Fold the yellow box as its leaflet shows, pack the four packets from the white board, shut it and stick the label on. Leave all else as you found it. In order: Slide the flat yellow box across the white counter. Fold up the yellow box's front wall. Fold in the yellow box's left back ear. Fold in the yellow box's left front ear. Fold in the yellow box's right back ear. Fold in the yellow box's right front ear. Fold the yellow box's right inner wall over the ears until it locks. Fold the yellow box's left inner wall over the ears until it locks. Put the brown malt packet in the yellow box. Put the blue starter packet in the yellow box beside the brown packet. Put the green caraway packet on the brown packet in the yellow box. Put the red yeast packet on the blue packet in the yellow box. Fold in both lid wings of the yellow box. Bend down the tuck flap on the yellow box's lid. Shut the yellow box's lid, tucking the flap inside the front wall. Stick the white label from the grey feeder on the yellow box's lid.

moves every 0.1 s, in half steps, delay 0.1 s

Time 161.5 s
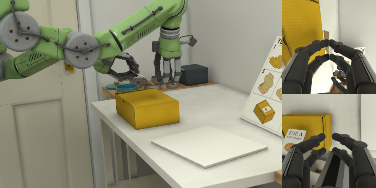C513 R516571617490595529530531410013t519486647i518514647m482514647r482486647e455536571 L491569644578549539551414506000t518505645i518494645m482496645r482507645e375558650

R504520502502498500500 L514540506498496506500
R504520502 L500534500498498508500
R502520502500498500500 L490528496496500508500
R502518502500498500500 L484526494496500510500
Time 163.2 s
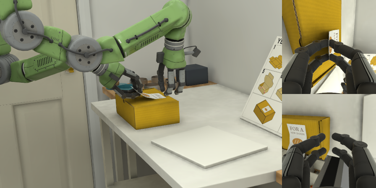C513 R519579618489595529533531411013t519486647i518514647m482514647r482486647e456538571 L491584644568562538563424512000t518505645i518494645m482496645r482506645e378558649

R483502548
R468508599500502500500
R463510623
R463512619
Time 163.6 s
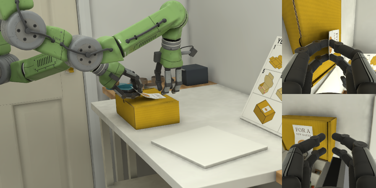C513 R515580631489595529532531411013t519486647i518514647m482514647r482486647e456538578 L491584644568562538563424512000t518505645i518494645m482496645r482506645e378558649

R466518599
R472524573502502498500
R481526544
R489526522
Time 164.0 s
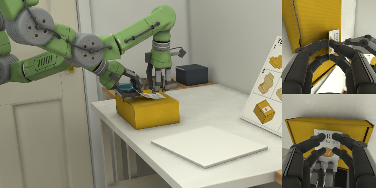C513 R509585650489595529531531410013t519486647i518514647m482514647r482486647e455538585 L491584645568562538563424512000t518505645i518494645m482496645r482506645e378558649

R496524506 L498498498
R498518500
R498514498
Ri500503501
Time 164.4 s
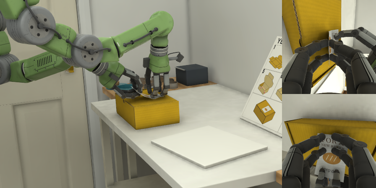C513 R508588652490595530531531410010t519486647i518512646m482512645r482486647e455539586 L491584644568562538563424512000t518504645i518494645m482496645r482507645e378558649

Rm500504502
Ri500505502m500505503
Ri500506502m500506503 Lt500487493i500515493m500512495r500483491
Rm500507503 L500496500t500496498i500505498m500504498r500494497
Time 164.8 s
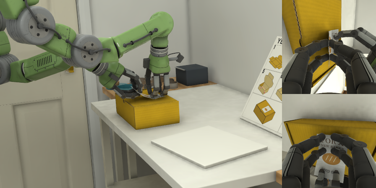C513 R509588652490595530531531410010t519485647i518511645m482511645r482486647e455539586 L491584644568562538563423512000t518504645i518494645m482496645r482507645e378558649

Ri500507503m500508504 L500494500t500501500i500499500m500499500r500501500
Ri500507503 L500494500t500501500i500499500m500499500r500501500
Ri500507503m500509504 L500494500t500502500i500498500m500498500r500501500
R496510498i500508503 L498494500t500502500i500498500m500498500r500502500
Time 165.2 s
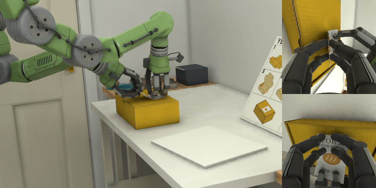C513 R509588652490595530531532410011t519485647i518512646m482512645r482486647e455539586 L491583645568562538563423512000t518506646i518492646m482494646r482509646e378558649

Rm500510504 L498494500t500506500i500495500m500493500r500506500
Ri500508503 L498496500t500508500i500492499m500492500r500508500
Ri500509503m500510504 Lt500507501i500493500m500493501r500505501
Rm500511504 Li500494500
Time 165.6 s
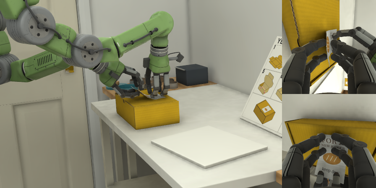C513 R508588652490595530531532410011t519485647i518513646m482512646r482486647e455539586 L491582644568562538563423512013t518513646i518484647m482487646r482515646e378558649

Lt500502501m500498501r500501501
Ri500509503m500511504 Li500499499
Rm500512503 Lm500499500
Ri500510503 Li500501499
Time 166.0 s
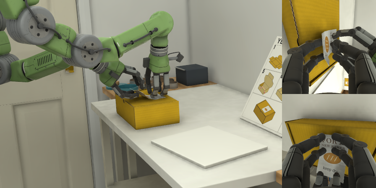C513 R508588652490595530531532410012t519485647i518513646m482513646r482486647e455539586 L491582645568562538563423512020t518516647i518480647m482484647r482516647e378558649

L492498498i500502499
Rm500512504 L488498496i500503500
Rm500512504 L484498494
Ri500510504 L480498492i500504499
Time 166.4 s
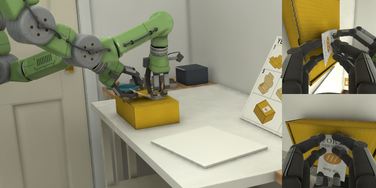C513 R508588652490595530531532410013t519485647i518514646m482514646r482486647e455539586 L490582644568562538563423512020t518516647i518480647m482484647r482516647e377558649

Rm500512504 L476498493
L474498491i500503498
L472496491i500502499
L474496491
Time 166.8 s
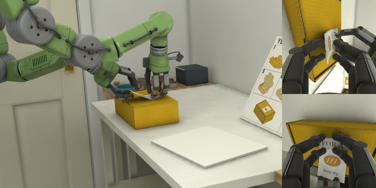C513 R508587652490595530532532411013t519485647i518515647m482515647r482486647e455539586 L485582643568562538563423512016t518516647i518484646m482484647r482516647e374558651

L484498492i500499501
Rm500510503 L494500496
hold
Ri500510502
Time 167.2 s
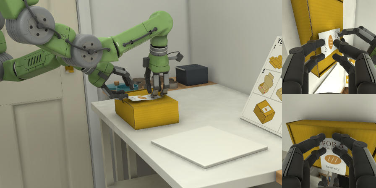C513 R508587652490595530532532411013t519485647i518515647m482515647r482486647e455539586 L482582642568562538563423512017t518516647i518483647m482484647r482516647e373558652

hold
Rm500510502
hold
Ri500509503 L502500498
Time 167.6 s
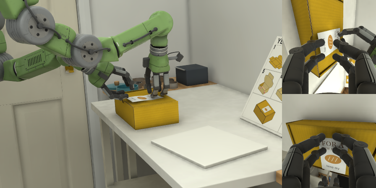C513 R508587652490595530532532411014t519485647i518515646m482515647r482486647e455539586 L482582642568562538563423512017t518516647i518483647m482484647r482516647e373558652

Rm500509503
L500500498
hold
hold
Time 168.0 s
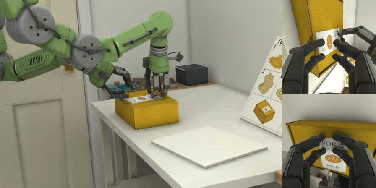C513 R508588652490595530532532410013t519485647i518515646m482515646r482486647e455539586 L483582641568562538563423512017t518516647i518483647m482484647r482516647e373558652

L476510495492502494500
L450522491486504488500
Rm500509503 L438532491484506486500
R496512496496500500500t500497500i500512503m500512503r500497500 L446536491484506486500
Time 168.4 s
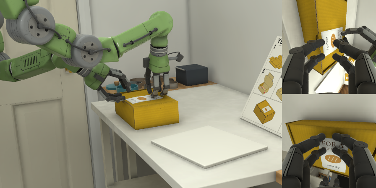C513 R508588652490595530531532411013t519485647i518515646m482515646r482486647e455539586 L476585640572561533560421516017t518516647i518483647m482484647r482516647e363556659

R494512498486500498500t500495500i500515503m500514503r500495500 L470542495490504490500
R490512498476500495500i500516503m500515503 L492550498494502496500
R486514496468500491500m500515502 L512552504498502498500
R484514496466498491500i500514502 L520548506
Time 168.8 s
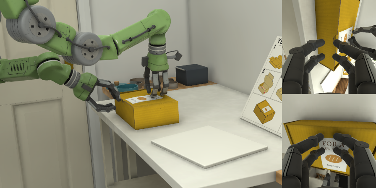C513 R508587653494598519533520408022t519481647i518519647m482519647r482481647e454536591 L471594640576559527556419520017t518516647i518483647m482484647r482516647e358555662

R482512496470498493500 L518534504
R478510493478500494500i500511502m500509502 L514520502
R468510487i500508502m500506501 L508510502
R454510481i500504501m500502501 Lt500503501r500503501
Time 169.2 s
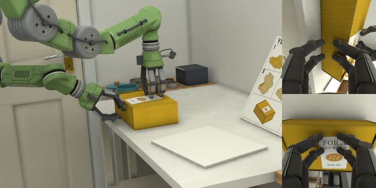C513 R505588653501600501535501406031t519481647i518527648m482528648r482481647e452534595 L475601641577559526555419519014t518513646i518483647m482484647r482512645e359556660

R433510474498502504500i500500501m500499500 Lr500508503
R419514470i500495500m500495500 Lt500507502r500512504
R419518472i500488499m500491499 Lt500510504r500520507
R427522478i500479497m500492498 Lt500513505r500530511
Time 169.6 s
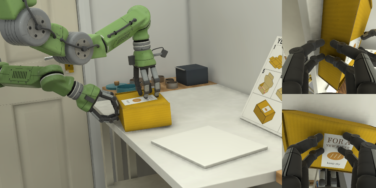C513 R498586649506600502537499407049t519481647i518545650m482527648r482481647e445539590 L472601641577558526555419519009t518508643i518483647m482483647r482493637e356555662

R446510483i500465496 Lt501514505r500539514
R468496491i500448495m500497499 Lt501512503r500545514
R532476499i500475495 Lt500501500r500522505
R564484503i500497499 Lt500495499r500502500
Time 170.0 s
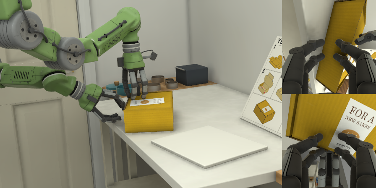C513 R491586647501600500536500407019t519481647i518516646m482520647r482481647e444539589 L476601641577558526555419519024t519523648i518483647m482483647r482528649e359556659

R570494504i500505502 Lr500495499
R556504505i500506502 Lt500496499r500492498
R536516503 Lr500490498
R516524500 Lr500492498
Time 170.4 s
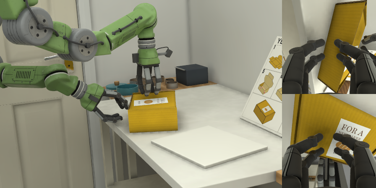C513 R505586648499600500534500406021t519481647i518518647m482519647r482481647e452534593 L476601641577559527555419519018t519517647i518483647m482483647r482524648e359556659

R494520494
R476508489
R456506483
R441506477i500502501 L498500498r500499500
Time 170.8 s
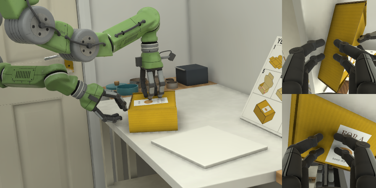C513 R503589647500600501534500406021t519481646i518517646m482519646r482481647e449537591 L475601641577559527555419519018t519517647i518483647m482483647r482517647e359556659

R437506475i500503501
R441504477m500501500
R462504485
R484504492i500503501
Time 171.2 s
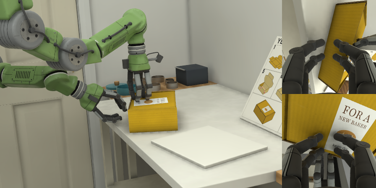C513 R492589643501600501534500406021t519481646i518518646m482519646r482481647e442541585 L475601641577559527555419519018t519517647i518483647m482483647r482517647e359556659

hold
Ri500504502
R496500496 L498500498500504500500
R496484496 L498500492500526502500
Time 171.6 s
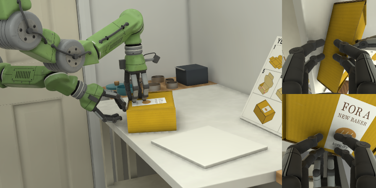C513 R492589643500600500534500406021t519481646i518518646m482519646r482481646e442541585 L475601641577559526555419519018t519517647i518483647m482483647r482517647e359556659

R502468496500504502500 L498500486500548502500
R536472485500526500500i500501500 L500496484500550498500
R571488474500546500500i500498499 L504494486500538496500
R583502472500548500500 L514496492500520498500
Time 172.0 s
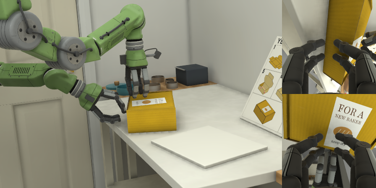C513 R496585641500600500522500402025t519481646i518521648m482519646r482481647e446539586 L475601638581559504559419502018t519517647i518483647m482483647r482517647e351554655

R574506478500538500500 L520498498
R548518489500520500500 L514500500
R522526498 L504498500
R490520498 L498498498
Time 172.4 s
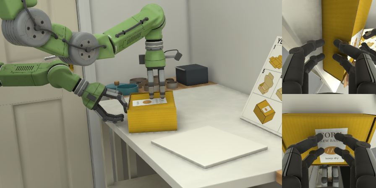C513 R510588637499600500500500400023t519481646i518520647m482519646r482481647e453537587 L479601637581559499559419499017t519516647i518483647m482483647r482516647e353554653

R466508499500500498500
R444508497
R432508498
R438506497
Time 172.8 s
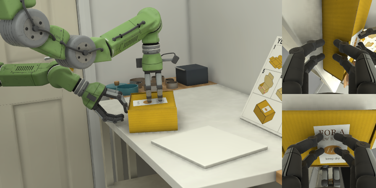C513 R503589638501600500500500400021t519481646i518518646m482519646r482481647e446541585 L478601637581559499559419499017t519516647i518483647m482483647r482516647e353555653

R452504497t499500501i500502501
R474490495
R494476492
R530474487
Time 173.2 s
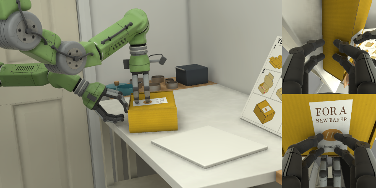C513 R495588637500600500500500400022t518481647i518519647m482519646r482481647e443542583 L479601637581559499559419499017t519516647i518483647m482483647r482516647e353555653

R558484481
R564496481
R554506485
R534518489
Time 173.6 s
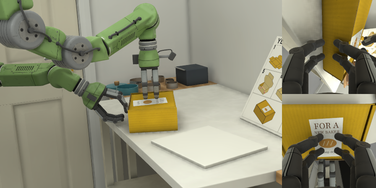C513 R506585634499600500500500400023t518481647i518520647m482519646r482481647e450538584 L479601637581559499559419499017t519516647i518483647m482483647r482516647e353555653

R516524494
R494518498
R474508497t501499500
R454508497
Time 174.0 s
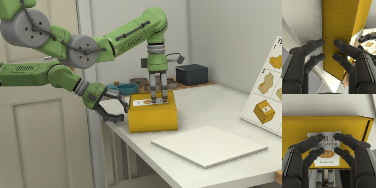C513 R509588633500600500500500400021t518482647i518519646m482519646r482481647e450540584 L478601637581559499559419499017t519516647i518483647m482483647r482516647e353554653

R440508497
R436508499i500501500
R440508497
R460506497t499498500i500501501
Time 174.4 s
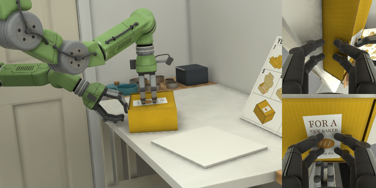C513 R498589633501600501500501400021t519482646i518519646m482519646r482481647e442543581 L479601637581559499559419499017t519516647i518483647m482483647r482516647e353555653

hold
hold
hold
R496478498i500502501 L478482498t500506500i500495500m500495500r500506500
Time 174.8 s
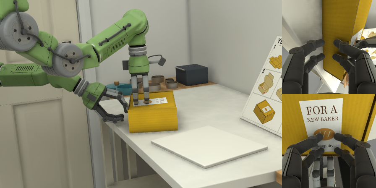C513 R495589633501600500500500400022t518481646i518518646m482519646r482481647e441543580 L479601637581559499559419499017t519516647i518483647m482483647r482516647e353555653

R496452496t500495500i500506501m500503500r500496500 L458458499t500511500i500489500m500489500r500511500
R502430480504500500500t500491500i500510500m500509500r500491500 L460420499t500515500i500484500m500484500r500516500
R507426454506500502500t500487500i500514500m500514500r500486500 L474396499t500517500i500482500m500482500r500518500
R518424414510500502500t500485500i500516500m500517500r500483500e489452450 L488424496t500517500i500482500m500482500r500518500e492492502
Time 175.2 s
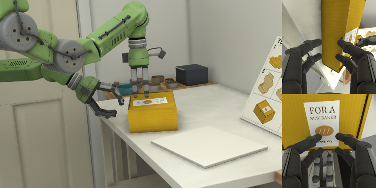C513 R495579630500600502500502400036t518474646i518526647m482525646r482475647e442539578 L472589638581559499559419499043t519530647i518471647m482471647r482529647e346550656

R527424381514500502500t500484500i500516500m500517500r500483500e478440432 L496470496e500502500
R531426367516500500500e485464456 Le502502502
R527434377514500500500
R516460426e489462466 Le500502500
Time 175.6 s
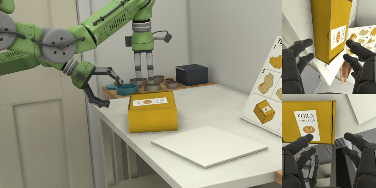C513 R501563607500599512500512401070t518456646i518542647m482543647r482458647e438531565 L471583637581559499559419499071t519544647i518456647m482456647r482543647e346550656

R505486472
hold
hold
hold
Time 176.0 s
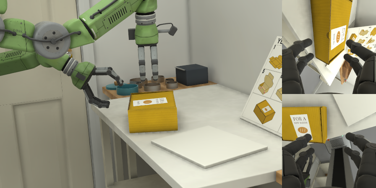C513 R502560601500599514500514401072t518455646i518544647m482544647r482456647e437527564 L471583637581559499559419499072t519544647i518456647m482456647r482544647e346551656

hold
hold
R498500498
hold
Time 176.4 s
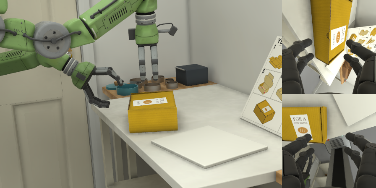C513 R503560601500599514500514401072t518455646i518544647m482544647r482456647e437527564 L471583637581559499559419499072t519544647i518456647m482456647r482544647e346551656

hold
hold
hold
hold
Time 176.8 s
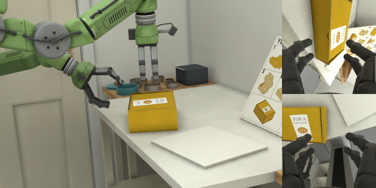C513 R503560601500599514500514401072t518455646i518544647m482544647r482456647e437527564 L471583637581559499559419499072t519544647i518456647m482456647r482544647e346551656

hold
hold
hold
hold
